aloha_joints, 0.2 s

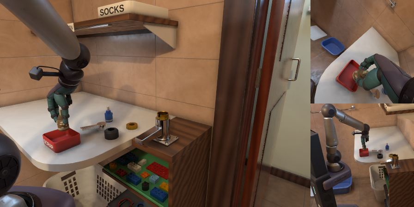R joints 8 5 2 121 -134 -46 85, 419 68 97, 0 -2 -100, 53 85 -2, 27, tips 17 24 125, 23 66 126, 5 67 126, -10 43 56, -22 41 51. Torso joints 567. Base. Camera -158 -273 327, 96 4 -29, 4 -100 -1
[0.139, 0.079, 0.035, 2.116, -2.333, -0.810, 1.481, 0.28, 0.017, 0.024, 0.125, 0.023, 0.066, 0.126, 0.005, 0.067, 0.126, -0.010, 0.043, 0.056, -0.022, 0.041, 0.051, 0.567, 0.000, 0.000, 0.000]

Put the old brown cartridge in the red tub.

[0.119, 0.075, 0.050, 2.129, -2.322, -0.784, 1.496, 0.12, 0.018, 0.046, 0.118, 0.022, 0.054, 0.122, 0.006, 0.057, 0.122, -0.010, 0.042, 0.056, -0.021, 0.041, 0.051, 0.567, 0.000, 0.000, 0.000]
